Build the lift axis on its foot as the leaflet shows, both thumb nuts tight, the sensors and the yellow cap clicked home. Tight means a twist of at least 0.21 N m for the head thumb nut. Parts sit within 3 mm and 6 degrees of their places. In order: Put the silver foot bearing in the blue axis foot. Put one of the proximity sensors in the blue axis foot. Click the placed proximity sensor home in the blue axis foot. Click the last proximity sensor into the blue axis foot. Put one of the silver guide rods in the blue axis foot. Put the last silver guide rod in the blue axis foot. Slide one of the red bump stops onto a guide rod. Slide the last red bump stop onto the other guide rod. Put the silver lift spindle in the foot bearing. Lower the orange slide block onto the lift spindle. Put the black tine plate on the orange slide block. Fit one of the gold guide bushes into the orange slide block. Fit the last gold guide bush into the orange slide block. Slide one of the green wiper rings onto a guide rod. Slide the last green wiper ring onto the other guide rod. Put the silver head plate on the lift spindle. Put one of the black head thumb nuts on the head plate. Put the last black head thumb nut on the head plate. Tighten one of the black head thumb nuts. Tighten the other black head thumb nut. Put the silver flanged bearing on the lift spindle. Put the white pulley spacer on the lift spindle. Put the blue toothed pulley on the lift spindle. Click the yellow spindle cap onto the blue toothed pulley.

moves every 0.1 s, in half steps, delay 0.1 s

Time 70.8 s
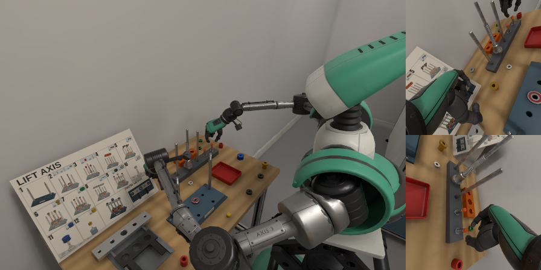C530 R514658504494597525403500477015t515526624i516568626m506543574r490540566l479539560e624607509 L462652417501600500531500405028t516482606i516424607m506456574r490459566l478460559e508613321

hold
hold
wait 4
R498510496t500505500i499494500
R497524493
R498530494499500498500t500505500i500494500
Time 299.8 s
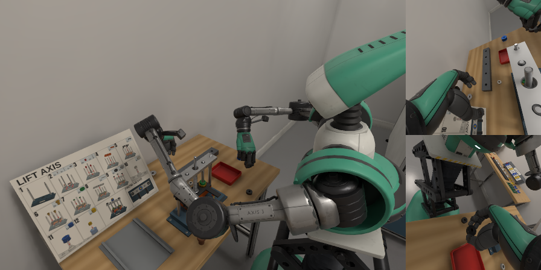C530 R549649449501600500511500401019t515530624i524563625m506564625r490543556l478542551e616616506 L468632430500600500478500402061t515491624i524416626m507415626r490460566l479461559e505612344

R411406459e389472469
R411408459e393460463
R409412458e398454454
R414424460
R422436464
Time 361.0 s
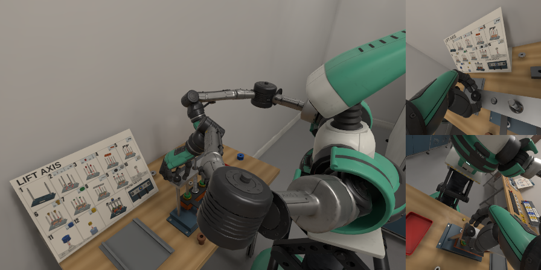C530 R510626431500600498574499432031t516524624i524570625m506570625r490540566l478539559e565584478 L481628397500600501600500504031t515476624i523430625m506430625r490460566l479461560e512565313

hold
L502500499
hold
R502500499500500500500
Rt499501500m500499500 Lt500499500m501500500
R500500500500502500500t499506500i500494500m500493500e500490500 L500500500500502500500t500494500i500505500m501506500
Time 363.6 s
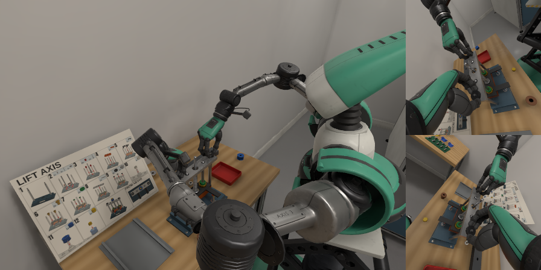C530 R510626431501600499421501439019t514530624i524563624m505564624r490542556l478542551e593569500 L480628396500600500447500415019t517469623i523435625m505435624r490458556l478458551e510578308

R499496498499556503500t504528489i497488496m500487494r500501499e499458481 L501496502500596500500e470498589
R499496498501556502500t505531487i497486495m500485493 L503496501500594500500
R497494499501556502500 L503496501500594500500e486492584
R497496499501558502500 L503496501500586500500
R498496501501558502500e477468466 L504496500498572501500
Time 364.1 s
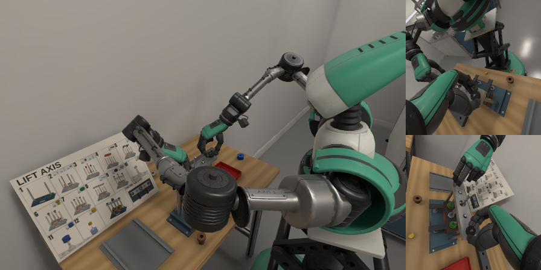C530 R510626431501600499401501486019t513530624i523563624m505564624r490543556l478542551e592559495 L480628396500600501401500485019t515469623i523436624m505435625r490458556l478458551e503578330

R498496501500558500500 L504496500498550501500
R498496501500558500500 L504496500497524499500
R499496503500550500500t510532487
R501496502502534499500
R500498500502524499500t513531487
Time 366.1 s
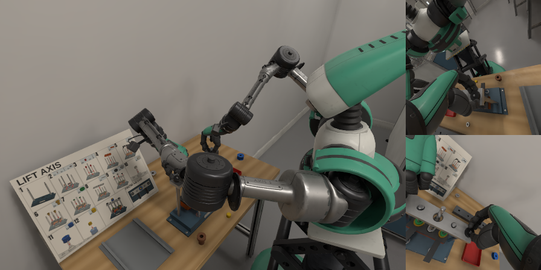C530 R509625432499600500427499568007t506537622i523558624m506562625r490543556l478542551e579550478 L480628396501600500403500522019t513469623i523436624m505435625r490457556l478458551e503578338

R502504499499496498500t510517494m499490496r500500501 L504498500500496500500t501481493i499508497m501509496
R502506499499492498500t510507498i500500499m500496498r500498502l500499501 L504498500500492500500t500495499i500502499m500502499
R502510499501490497500t509493501i501509501m500505500r500498506l501498505 L504498500500490500500t500501500i500499500m500499500
R501512497501490497500t507485503i501514502m500510501 L504496500500490500500i500498500m499498500
R501512497499490498500t508483503i501515502m500511501r500499504l500499503 L503498501500488500500t500500499i500497500m500498500
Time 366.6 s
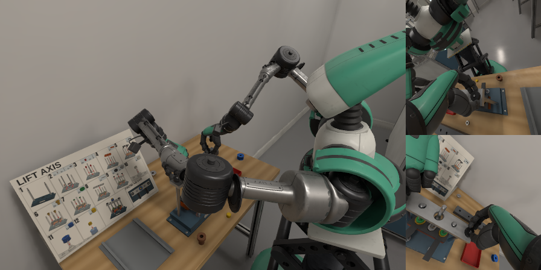C530 R510625432499600500423499564009t508537622i523559623m506562624r490541558l478541553e580551479 L480628396500600500402500518022t513472624i523436624m505435625r490457556l478458551e503578337

R501512497499486498500t509481503i500508501r500500502l500500502 L500498500500484500500t500500499i500497500m500497500
R503512497499478498500t511480503i500502500m500502500r500500502e511504515 L499498498500478500500t500505500i500494501m500495501r500501502l500501501
R504512494499466498500t511479503i500499500r500500502l500500502e516508523 L499498498500464500500t501506500m501496500r500500504l501503503
R504512494501436497500t510482502r500500502e531518543 L499498498500432500500t502505501i501497501r500501504l500502505
R502502499500410500500t499501500r500500502l500500502e551528563 L499498498500402500500t501501500m501499500l500501503e516496415
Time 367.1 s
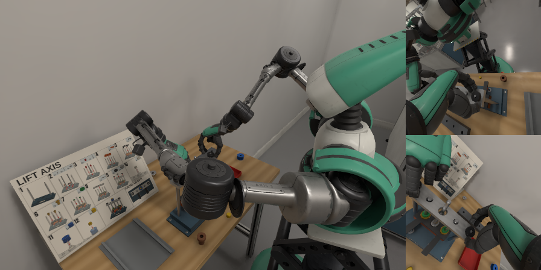C530 R510627431501600500413501549041t518517624i524573625m506573625r490541563l478540557e582552483 L480628396500600500400500498034t513477624i523429625m505429625r490458558l478460552e503578333

R503498503500400500500t495507500r500500502 L502498499502394499500i501499500r500503504l500500502
R503498503500402500500t495508500 L503496501502396499500t500499500r500502505l501500502
R502498504497408499500l501499501 L500496500502400499500m500499500e534496412
R501498502497414499500t499502500 L498498501503406501500l500500502
R501500502498416501500 L500500500503410501500r500500501l500500502
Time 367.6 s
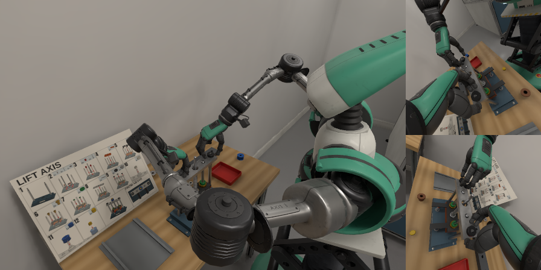C530 R510627431501600501406501467037t516520625i524572625m506573625r490541566l478540559e593562497 L481627396500600499441499419036t515479624i524428625m506428625r490460565l479461557e509578310

R501500502498412501500 L502500499502408499500
R501500502499410498500t500501500 L500498500502404499500l501500502e535492450
R501500502499412498500 L500498500501404502500
R500500500497414499500 L502498499501408502500
R500500500497416499500 L503500501503410501500
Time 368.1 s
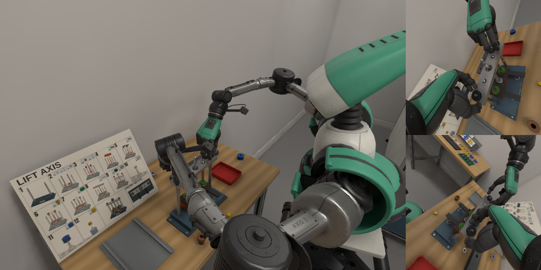C530 R510627431500600501459501409036t515521625i524572625m506573625r490541566l479539560e588577499 L481627396500600499524499403036t515479624i524428625m506427625r490460566l479461560e517576296

R500500500499416498500 L501502502500410500500
R500500500501414497500e436512447 L501502502500408500500e479494528
R500502500501408497500 L500500500500400500500
R499502498500400500500 L500500500500390500500
R499500498500404500500e441496423 L501498502498396501500
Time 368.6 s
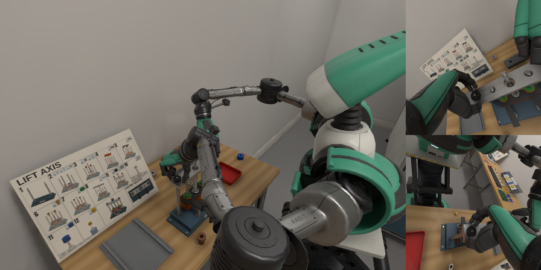C530 R510627432500600500537499407036t515521625i524572625m506573625r490541566l479539560e572584487 L481628397501600501589499455036t515479624i524428625m506427625r490460566l479461560e515574300

R500500500502420499500 L501500502498414501500
R500498500504448498500 L502500499498444501500
R500500500504478498500 L502500499498476501500
R500498500
hold
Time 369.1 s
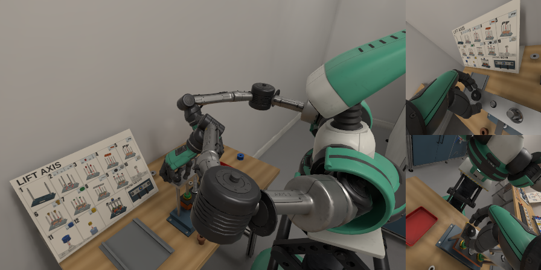C530 R510627431501600499583499444036t515521625i524572625m506573625r490541566l479539560e562584474 L481628396500600501598500517036t515479624i524428625m506427625r490460566l479461560e509568315

hold
hold
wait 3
R500502500
hold
R500502500
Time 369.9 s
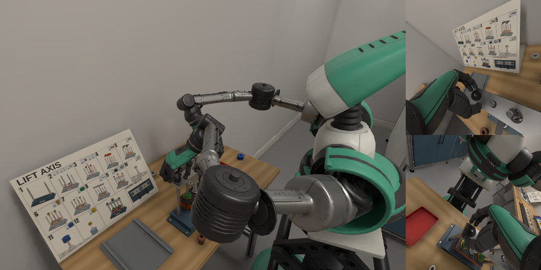C530 R510627431501600500583499444036t515521625i524572625m506573625r490541566l479539560e562584473 L481628396500600500598500517036t515479624i524428625m506427625r490460566l479461560e509568316

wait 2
Rt500501500m500499500
R500498500t500507500i500494500m500494500 L500500500500502500500t500495500i500505500m500506500
R500498500499500503500t500512500i500488500m500488500 L500500500497504499500t500489500i500511500m500511500
R500496500t500512500i500488500m500488500 L500500500497504499500t500489500i500511500m500512500
R501496502501502502500t500507498i499499499m500499499r500500499l500500499 L501500502500506500500t500498500i500502500m500499500
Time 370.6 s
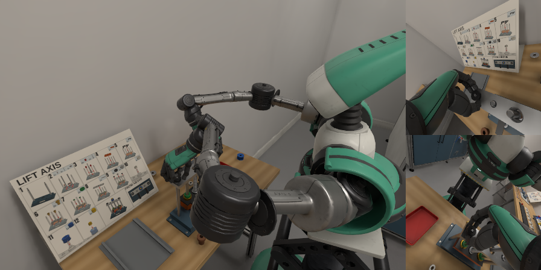C530 R509627431500600500583500444023t515527625i524565626m506565626r490541566l479539560e562584474 L481628396500600499599500516023t515472624i524434625m506434626r490460566l479461560e509568316

Rt502519493i498495497m500495496r500500497l500500498 L501500502500508500500t501490497i498503498m500504497r500500499l500500499
R500500500500502500500t504531487i497489495m499489493l501500497 L503500501500512500500t503477491i498509496m499510494r500500497l500500497
R502498499500506500500t504532486i498486495m499487493r500500497 L500498500500524500500t504469487i498515495m499515493e509502475
R502496499500512500500t504533486i498483494m499484493r500500497l501501497 L500498500500542500500t503475490i499512496m500512495r500500497l501500497
R502496499498518501500t505533486r500500497 L500498500500572500500t503473489i498513496m500513495r500500497l501499497
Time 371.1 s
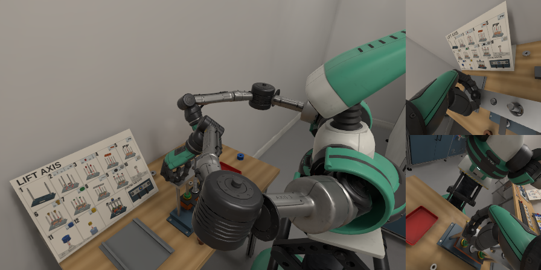C530 R509627432499600500581501441019t514530624i523565625m506565624r490540563l479539557e562584474 L481628397501600499600499500019t515470624i524436625m505435624r490460563l479461557e510569313

R502496499498524501500r500500497l500500498 L500496500500596500500t503471488e533532423
R504496498500528500500t507533486r500500497l500500498 L500496500501592502500i497513495r500500497l500500498
R502496499500528500500e516494522 L498496501503578501500r500499497l500500498
R502496499498528501500m500486494r500501497l500501498 L498496501503566501500
R502496499498528501500 L498496501503560501500
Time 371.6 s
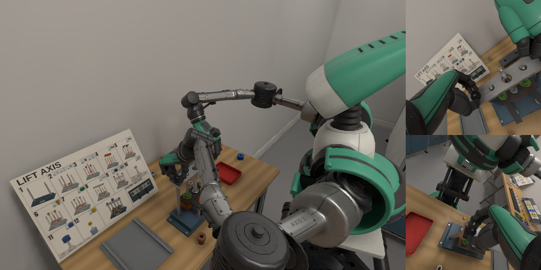C530 R509627432500600500565500424018t511530624i524563625m506564624r490540558l479540553e566584479 L481628397501600499573499432020t515470624i523436624m506436624r490460559l479460553e516576298

R502496499500528500500 L498496501500556500500t503471487r499499498l500499498
R501496497500528500500t510534485i497486495m499485493r499501499l500501499 L498494501500554500500
R501496497498520501500 L498494501502540499500
R499496498498514501500t513534485m499484493r500501499l500501499 L498494501502526499500i499513496r500498499l500499499e501496502
R499496498500512500500 L498494501502520499500
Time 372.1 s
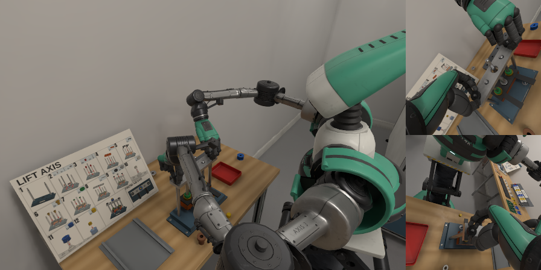C530 R510627432500600500547500412018t509530624i524562624m506564625r490542556l478541551e570585485 L481628397500600499536499407020t515470623i523436624m505436624r490459556l478459551e518579295

R499496498500510500500 L499494503500518500500
R499496498500510500500t515534485i497486495r500501500 L499494503500518500500
R499496498499510503500e508492508 L499494503500518500500
R501496497499510503500 L501494502502518499500
R501496497500510500500 L501494502502518499500
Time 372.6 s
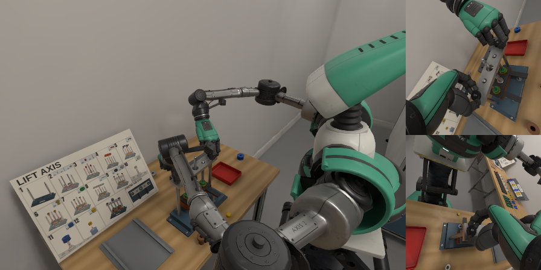C530 R510627432499600500540500408018t510530624i525562624m506564625r490543556l478542551e571584487 L481628397500600499519499402019t516470623i524436625m506436624r490457556l478458551e517579296

R499496498500510500500t516534485 L501494502500518500500
R499496498500512500500 L501494502500520500500t501471488
R499496498500512500500 L501494502500520500500
R502496499500510500500 L501494502500518500500
R502496499499510503500t516534484i496485494 L501494502500518500500
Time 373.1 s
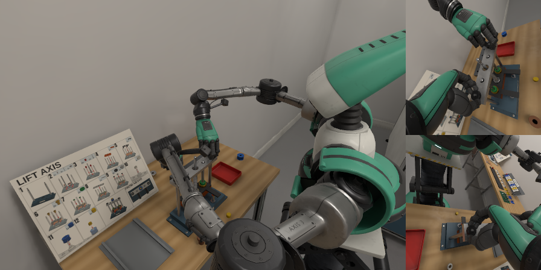C530 R510627432500600500532500405018t512530624i525562625m506564625r490543556l478542551e573584488 L481628396500600500502500400019t516470623i524435625m506436624r490457556l478458551e516580297

R499496498499512503500 L501494502499518498500
R499496498500512500500 L501494502499518498500
R499496498500510500500 L501494502500518500500t500471488
R501496497500510500500 L501494502500520500500
R502498499500500500500 L502498499500498500500
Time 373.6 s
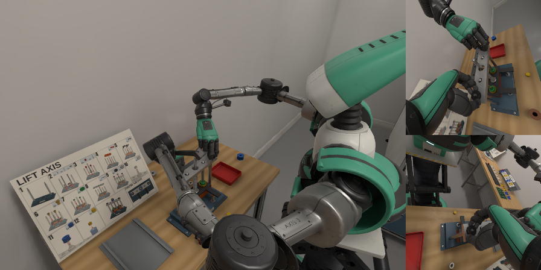C530 R510627432500600500524500403018t514530624i524563625m506564625r490543556l478542551e575584490 L481628396500600500485500401019t516470623i524435625m506436624r490457556l478458551e514580300

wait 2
L500498500
hold
Rt512530487i498486495m500487494
Rt505513496i499494498m500494498 L500496500500512500500
Rt500499500i500501500m499500500 L501496502500526500500
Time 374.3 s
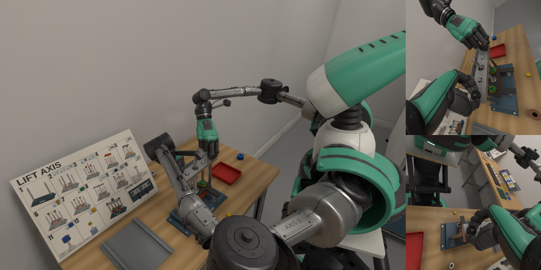C530 R510627432500600500525500403019t514530624i523563625m506564625r490543556l478542551e575584490 L481628396500600500488500401019t515470623i524435625m506436624r490457556l478458551e514580299

Rt500499500m500501500 L501494502500538500500
R500496500t501499500i499502500m500502500 L501494502500548500500t500472488
Rt501499500i500502500m500503500 L501494502500554500500e477496542
Rt501497500i500505500m500505500 L503494501500556500500
R503486501t501491499i500511500m500509500r500499502l500499501 L503494501500558500500
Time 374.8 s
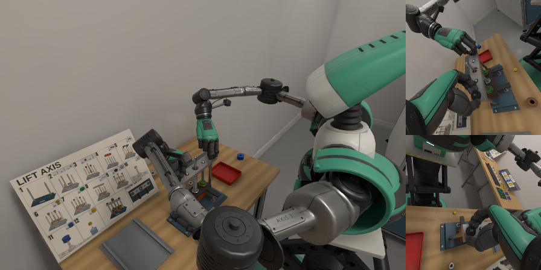C530 R510627431500600500525500403024t513526624i523565625m506566625r490543556l478542551e575584490 L480628396500600500458500409020t516470623i524435625m505436625r490457556l478458551e510581306

R503472501t501492500i500509500m501506500r500498506l501498505 L504494500498556501500
R503464501t501496500i500504500r500499504l500498504 L504496500498556501500
R503464501500502500500r500497504l500500504 L504496500500556500500t498473489i498515495e484494550
R504470516500514500500r500498504l500499504 L506496498499556498500
R508480534500526500500l501499504 L506496498497556499500
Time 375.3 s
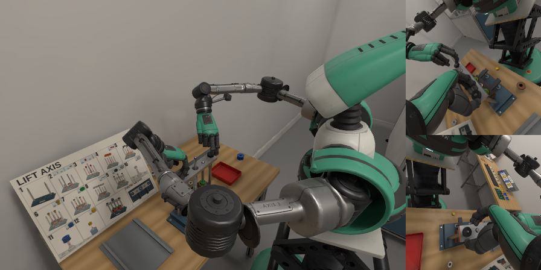C530 R510620432500600500524500403041t515519624i523575625m507574625r490541561l478540555e575582490 L480628397500600501416500445019t517469623i524435625m505437624r490457556l478458551e505581319

R503500497500498500500 L503498501500496500500
Rr500501501 Lt495473488
Rr500501501 Lt494472488m501509496
hold
Rr500500501 Lm501512495
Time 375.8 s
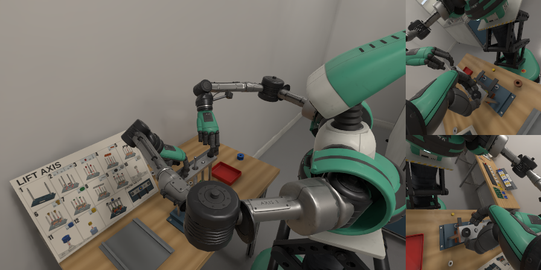C530 R510619432500600500521500402040t515519624i523574625m507574625r491540565l479539559e575582491 L480628396500600502412501452019t515469623i525435625m505436625r490457556l478458551e504582321

hold
R501496508500506500500 L504498498498506501500
R500494522500516500500 L506496498498512501500
R497494545500532500500 L506496500498520501500e495492519
R493496561500544500500 L506498500496526502500
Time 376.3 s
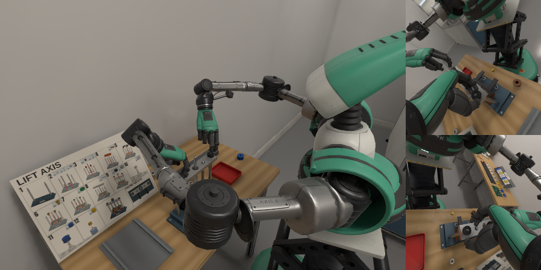C530 R510618435500600500516500401040t515519624i523574625m507574625r491540566l479539559e577582492 L480628396500600501410500455019t515469623i525435625m506436625r490457556l478458551e504581322

R495500556501542502500e542494532 L508496499498522501500
R507498475500484500500 L502498499502492499500
hold
hold
hold
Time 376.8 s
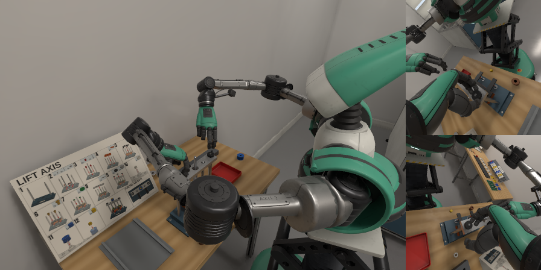C530 R509618438500600500507500400040t515519624i523574625m507574625r491540566l479539559e580581494 L480628397500600502409500460019t515469623i525435625m506436625r490457556l478458551e504581323

hold
R500500515500510500500 L504498498497508499500
R497502529500522500500 L506498498497516499500
R495506554500538500500 L506498500496522500500
R502498495500496500500 L503498501500498500500
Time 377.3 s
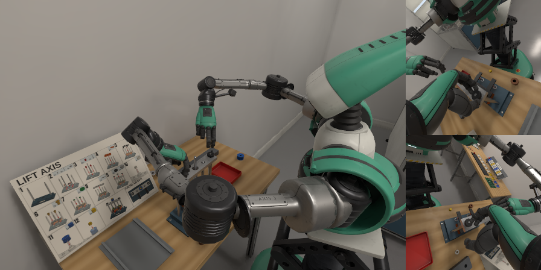C530 R509618441500600500499500400040t515519624i523574625m507574625r491540566l479539559e582581496 L480628397500600501407500464019t515469623i524435625m506436625r490457556l478458551e504581325

hold
hold
hold
R503498503
hold
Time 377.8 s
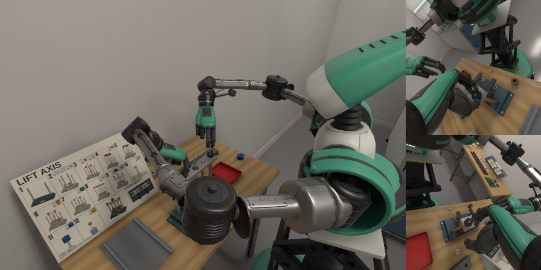C530 R509618441500600500500500400040t515519624i523574625m507574625r491540566l479539559e581582495 L480627397500600501407500463019t514469623i525435625m506436625r490457556l478458551e504582324

R499496509500508500500 L504498498500508500500
R497498523500518500500 L504498498500514500500
R494504548501534502500e534496525 L506498498497520499500
R492510564501546502500e548498532 L506500498497524499500
R506494482500488500500 L503498501500494500500
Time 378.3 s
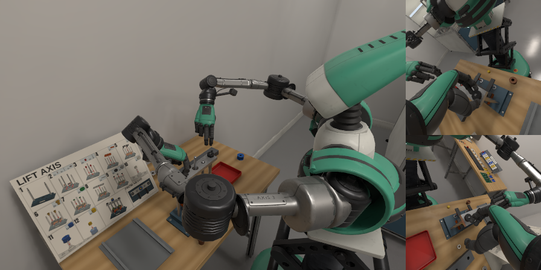C530 R508619446500600500487500401040t515519624i523574625m507574625r491540566l479539559e585582498 L480627397500600501405500470019t515469623i524435625m506436625r490457556l478458551e503582326

L502498499
R504494468 Lt504472489i496520493m499512495
Lt513481493i497517495m499513495
Li497516495m499513495
R498502501500502500500 Lt509490497i498510497m499508497
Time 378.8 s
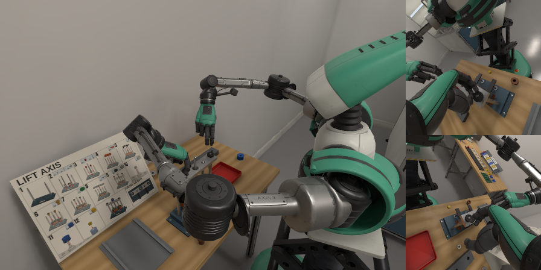C530 R509618444500600500492500400040t515519624i523574625m507574625r491540566l479539559e584582497 L481627398500600501405500468000t504453617i524439624m506442623r490457556l478458551e503582326

R496506506500510500500 L495504487498496501500t501497498i499501499m500500499
R495512519500520500500 L494506485498492501500t499500499i500498500m500498500
R492520538500534500500 L494506485498490501500t500502499i500498499m501497499
R489528552500546500500 L496504486496490500500t501504500i500499499m500498499
R488534559500552500500 L497506488496488500500t501505501i500499499m500499499
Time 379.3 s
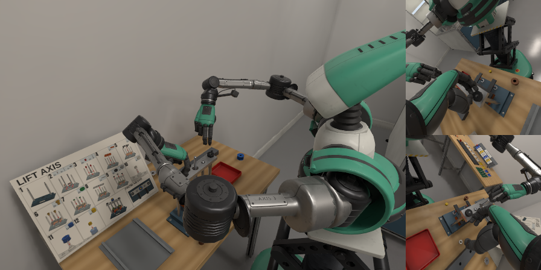C530 R508621449500600500477500403040t515519624i523574625m507574625r491540566l479539559e587583500 L480627397500600501407500464000t502452616i524436625m506439624r490457556l478458551e504582324

R490534559500552500500e547502524 L496504491498486501500t504515504i500493500m500494500r500501502l500501501
R491528551500546500500 L496504491500478500500t506524507i500489501m501491501r500503503l501502505
R491522541501536502500 L497504493500462500500t508529508i500493501m501490502r500502506l500501504
R495518528501526502500 L498508494498434501500t511528507i500498501m500494502r500501504l501502504e520498439
R497510519501516502500 L497500499500410500500t507508503i500502501m500499501l500501504e530496422
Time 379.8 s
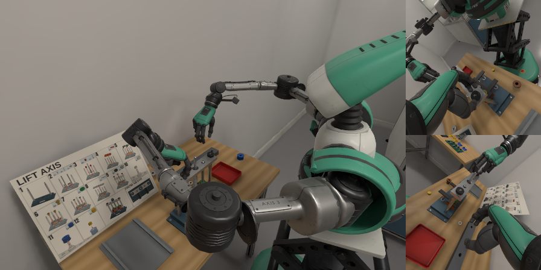C530 R505629464501600499438500421040t515519624i523574625m507574625r491540566l479539559e598585505 L480627395500600500416499446032t508474622i524426625m507428624r490460559l478460554e505582319

R499502509 L500498500502400499500t503497501i500502500r500500502l501501504
R501500502500502500500 L502498499503404501500r500500502
L502496499503418501500r500500502e533492445
L501496502503440501500r500500502
L501498502502468499500r500500502
